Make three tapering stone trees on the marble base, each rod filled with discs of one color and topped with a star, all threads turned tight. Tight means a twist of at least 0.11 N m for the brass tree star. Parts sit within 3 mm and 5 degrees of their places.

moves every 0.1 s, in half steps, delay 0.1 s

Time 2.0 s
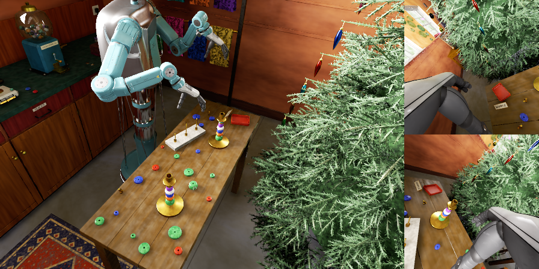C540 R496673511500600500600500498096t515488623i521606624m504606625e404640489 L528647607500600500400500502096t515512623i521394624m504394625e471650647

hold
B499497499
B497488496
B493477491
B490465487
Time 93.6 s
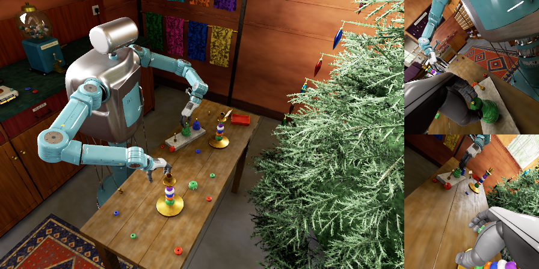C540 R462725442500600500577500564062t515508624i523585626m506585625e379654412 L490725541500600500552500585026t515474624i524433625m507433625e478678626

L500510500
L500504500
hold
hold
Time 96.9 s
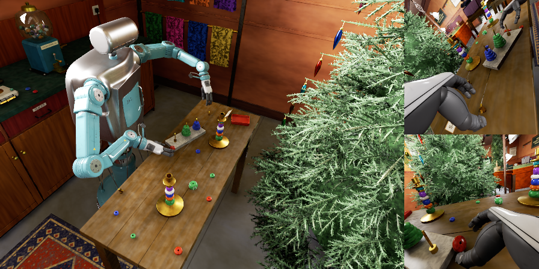C540 R466740505555560558573500432062t515508624i523585626m506585625e393699430 L519725609500600500455500589053t515488624i524419625m507419625e450664668

R505504506t500503500i500499499m500498500
R511508513t500509500i500493499m500492500
R520514522t500513500i500488500m500488500
R524518526t500512500i500488500m500488500
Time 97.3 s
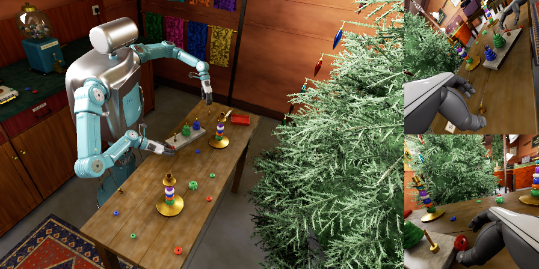C540 R469742509555560558573500432044t515517624i524577625m506576625e395701432 L519725609500600500455500589053t515488624i524419625m507419625e450664668

R519520520t500510500i500489500m500490500e521516521
R509518509t500502500i500499500m500499500
R503512501t500498500i500499500m500499500
R500506500t499499500
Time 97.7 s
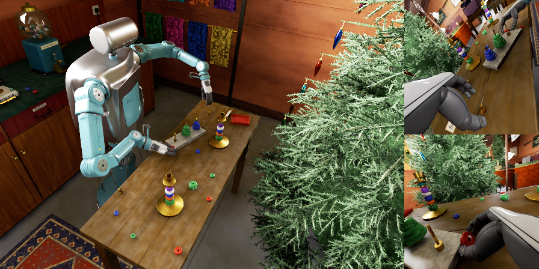C540 R471745510555560558573500432036t516521624i524572625m506572625e397704435 L519725609500600500455500589053t515488624i524419625m507419625e450664668

Rt500504499i500497499m500497499
Rt500507499i500496500m500496499
Ri500497500
hold
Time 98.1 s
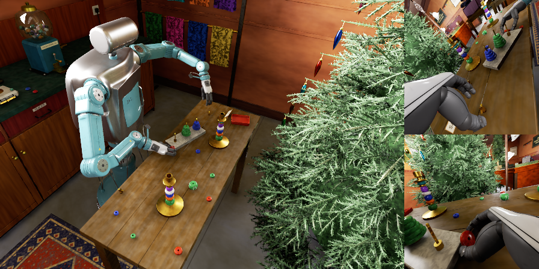C540 R471745511555560558573500432033t515522624i524570625m506570625e397704435 L519725609500600500455500589053t515488624i524419625m507419625e450664668

Ri500497499
Rt500506499m500496499
hold
hold
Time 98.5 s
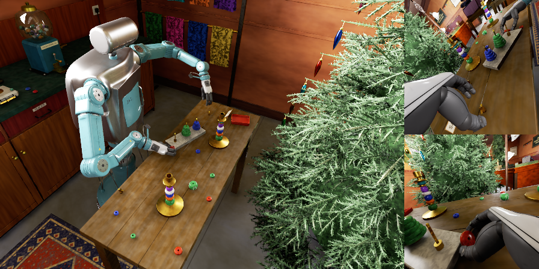C540 R471745511555560558573500432033t515522624i524569625m506570625e397704435 L519725609500600500455500589053t515488624i524419625m507419625e450664668

hold
R500498500
R500488500
R501474502496500502500
R504454509489498510500
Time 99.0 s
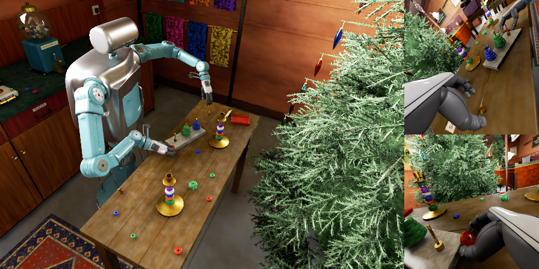C540 R471742511554561558573500432033t515522624i524569625m506570625e398704435 L519725609500600500455500589053t515488624i524419625m507419625e450664668

R509438518478494520500
R512436528469490527500e585496527
R512442534460488533500e609496549
R512446539458488536500e620494570
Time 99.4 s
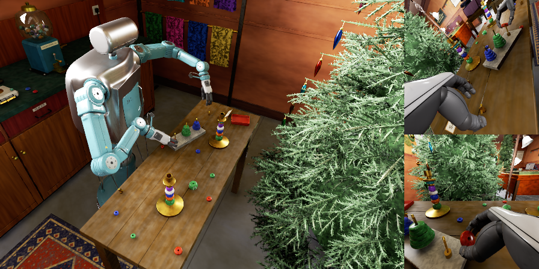C540 R472729516535583543578500437033t515522624i524569625m506570625e414703440 L519725609500600500455500589053t515488624i524419625m507419625e450664668

R510448538457488535500
R508460530464490527500
R504470527476490519500e579460546
R503476521482492513500e598402518
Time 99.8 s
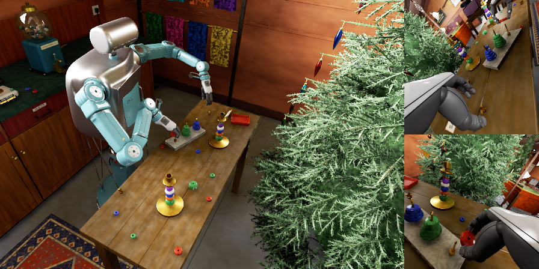C540 R473722521518595526582500443033t515522624i524569625m506570625e434698454 L519725609500600500455500589053t515488624i524419625m507419625e450664668

R505480511482496513500e596380513
R506480508480498514500e572400524
R506474517475496517500e564406544
R507470523471494519500e560402558
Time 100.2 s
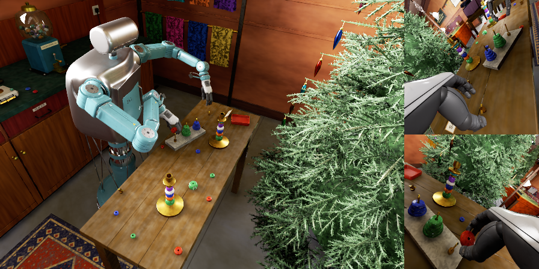C540 R474718524508599511584499445033t515522624i524569625m506570625e451676460 L519725609500600500455500589053t515488624i524419625m507419625e450664668

R507482519478494515500t502506499m500497500e538428546
R503498510489496510500e518464522
R499506503496498504500e507482510
Re504484504
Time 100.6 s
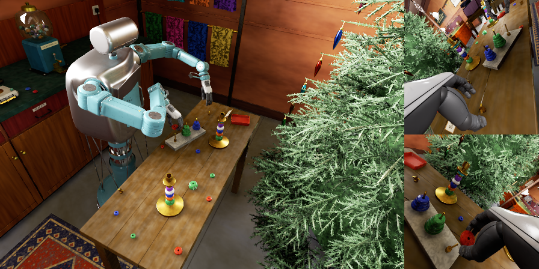C540 R474716526500600500585500448033t516522624i524570625m506570625e457666467 L519724609500600500455500589053t515488624i524419625m507419625e450664668

Re504482503
hold
hold
R500506500e502490504
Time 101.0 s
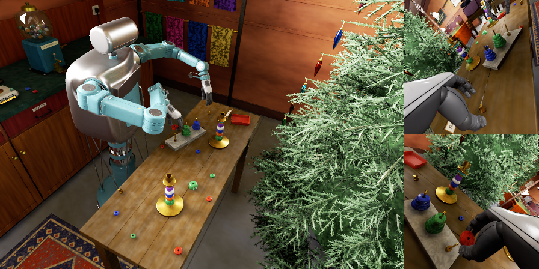C540 R474716526500600500585500448033t517522624i524570625m506570625e457663467 L519725609500600500455500589053t515488624i524419625m507419625e450664668

R501516502t499506499i499497500m500497499e504486503
R501526502e504488507
R501534502e502500508
R503528501
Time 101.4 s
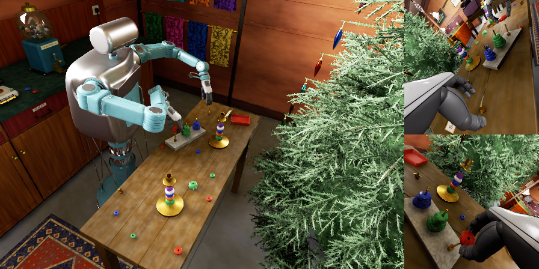C540 R474721526500600500585500448033t516522624i523570625m506570625e458661468 L519725609500600500455500589053t515488624i524419625m507419625e450664668

R500520500
R500514500
R500512500
R500512500
